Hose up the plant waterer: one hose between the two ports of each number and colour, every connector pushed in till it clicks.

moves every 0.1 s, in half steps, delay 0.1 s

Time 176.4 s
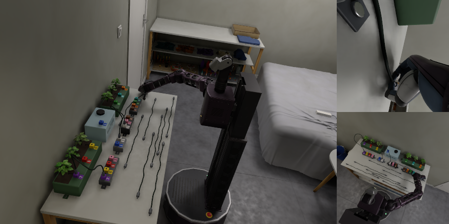C534 R480769699536572560414500551000t514528589i516542590m506537557r492534552l483533546e545706669

R503444499483504511500t501507497i501492496m500500498r500500498l500500498e521466523
R504440501475504516500m500500498r500501498e534462528
R502438501469504520500m500500498l500501499e536466529
R503434499466506521500t501508497m500501498r500501498
R504438495466506521500
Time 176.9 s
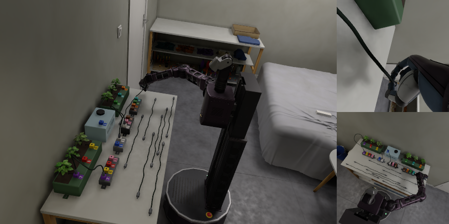C534 R480755699529584546415500553000t514528590i518542591m506537554r492535548l482533544e552698675

R505436491465506523500
R508438484465506523500
R511444476467506524500
R512446468467506524500
R513452460467506524500
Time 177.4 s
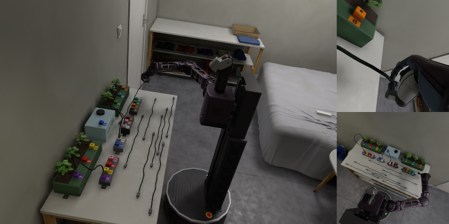C534 R481740695512598518418500558000t514528590i518542592m506538552r492535547l482534543e562693681

R515456456467506524500t502509496i501491494r500501499l500501499
R514460454467506524500
R510460452466506526500t502508497i501492495
R500462451466504526500
R491466451467504524500
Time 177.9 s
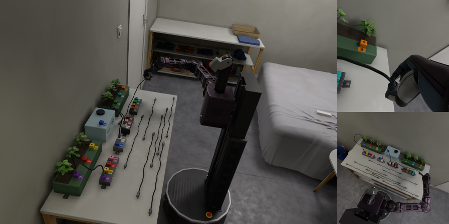C534 R483729684491599489422499562000t514528590i516542591m506538552r492536547l482535542e573692684

R475474454466506526500
R462480460468506526500
R451490466468506526500
R446496473468506526500
R442500478470506527500t502509496i502491494e481508495
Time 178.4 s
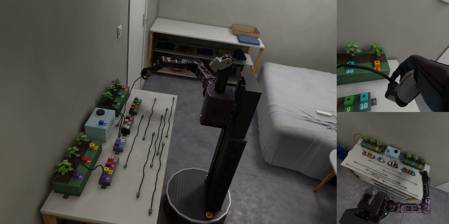C534 R475723672468588463425500566000t514528590i516542592m506538552r492536547l482535542e573693685

R441500479471506530500t502511495i502489493e477508493
R441502479471506530500t502513494i503488492
R443504480470506529500t502514493i503487490
R441504479470506529500t503516492i503485489
R442506478472506528500t503518490i504484487
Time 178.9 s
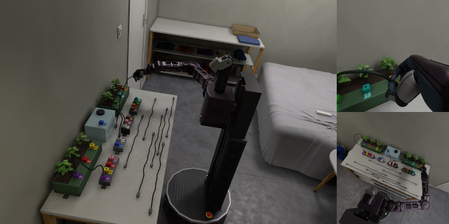C534 R459723667447565445428500569000t514528590i516542592m506538552r492536547l482535542e567696683

R438512472477504526500
R436522465481504521500
R444528461
R459530463496502505500
R474522473t503515492i504485489
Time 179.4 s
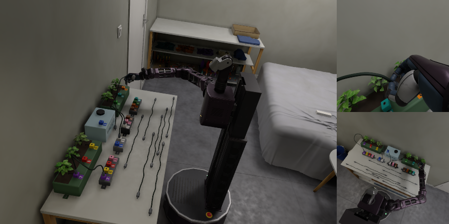C534 R443727659435543437430500572000t514528590i516542592m506538552r492536547l482535542e555704676

R484516481t502511495i502489493
R494506489t502508496i502491494
hold
Rt502509496
hold
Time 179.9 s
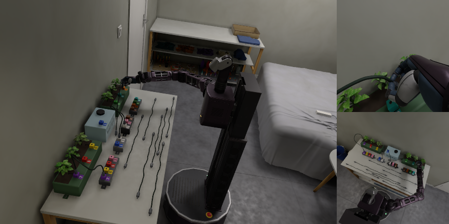C534 R439730655435542437430500572000t514528590i516542592m506538552r492536547l482535542e551708673

hold
hold
hold
hold
hold
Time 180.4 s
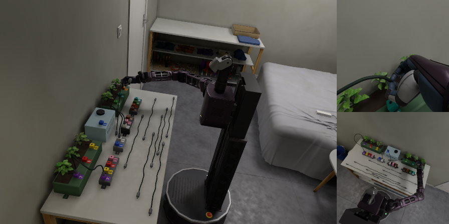C534 R439730655435542437431500572000t514528590i516542592m506538552r492536547l482535542e551708673

R493504484486500497500
R486510471474502494500
R482514463470502495500
R486516469474502494500
R492516477480500497500
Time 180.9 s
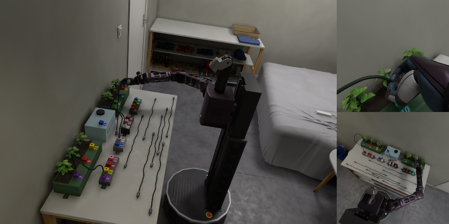C534 R437732652435536433431510572000t514528590i516542592m506538552r492536547l482535542e548709670

R495514485488500498500
R499508491494500500500
hold
R503498497
hold
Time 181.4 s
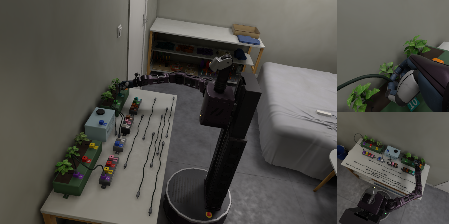C534 R435735648436529429432521570000t514528590i516542592m506538552r492536547l482535542e546710668

hold
hold
R501502498499500497500
R501504498498500495500
R501504498
R501506496e498494499
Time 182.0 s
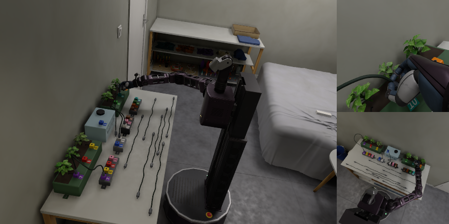C534 R435736648436529429432523570000t514528590i516542592m506538552r492536547l482535542e545710668

R501508496
R501510496
R503512497
R503514499t502510496
R503514499t502512495i502489493
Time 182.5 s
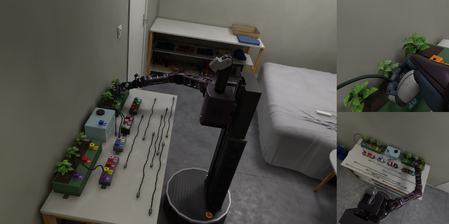C534 R435737648436529429432523570000t514528590i516542592m506538552r492536547l482535542e545710668

Rt502513494i503488491
R501508496t502515493i503487490
Rt502516492i503485489
Rt503518491i504484488
R501510496
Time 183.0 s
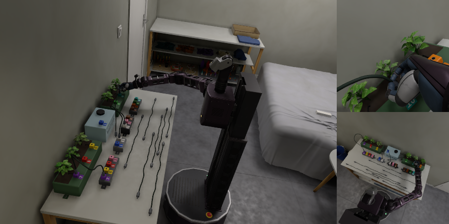C534 R435738648436529429432523570000t514528590i516542591m506538552r492536547l482535542e545710668

R499514497
R498518499
R496520499
R498524499
R499526497
R501526498
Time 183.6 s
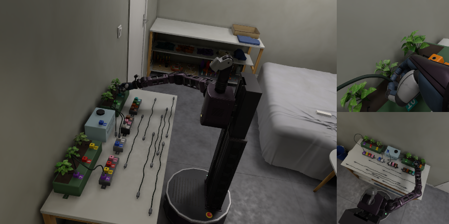C534 R434739648436528429432522570000t514528590i516541591m506538552r492536547l482535542e544710667

R501528498
R498524499
hold
hold
hold
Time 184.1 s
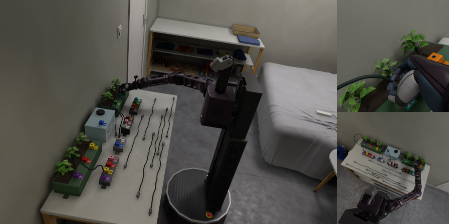C534 R434740648436528429432522570000t514527590i516541591m506538552r492536547l482535542e543710666

R503512499
R507504498
R508498497
R508496497
hold
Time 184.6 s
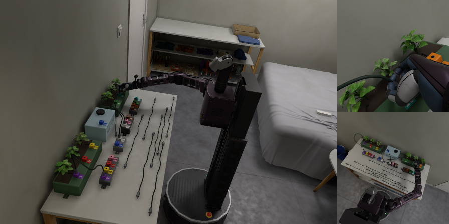C534 R435740648436529429432523570000t514527590i516541592m506538552r492536547l482535542e545711667

hold
R503498497
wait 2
R501502498
R496506499
R496510499
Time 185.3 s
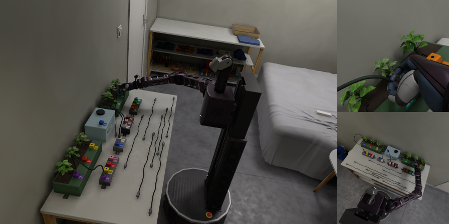C534 R435739648436529429432523570000t514528591i516541592m506538552r492536547l482535542e545711668

R496512499
R497516501
R497518501
R498518499
R498520499e501500498
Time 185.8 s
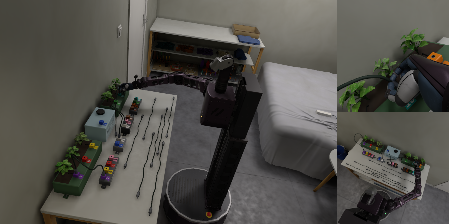C534 R435740648436528428432522570000t514527590i516541592m506538552r492536547l482535542e544710666

Re498498499
hold
hold
hold
R503512499
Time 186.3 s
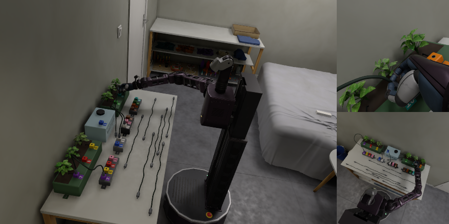C534 R434740648436528429432522570000t514527590i516541591m506538552r492536547l482535542e543710667

R505504498
R507498498
R507496498
hold
hold
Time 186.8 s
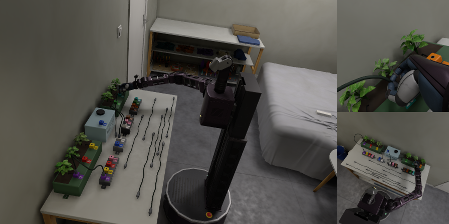C534 R435739648436529429432523570000t514528591i516541592m506538552r492536547l482535542e545710668

R503498497t503519490i504484487
Rt502513493i502491491m500500502r500499501l500500501
Rt501502498i500505497m499499506r500499503l501499504
Rt500494499i498515499m500498507r500498507l501497505
Rt501492501i498516500m500499507r500499505l501498506
Rt501491501i498514501m500499504
Rt500496501i499505501m500500503r500500502
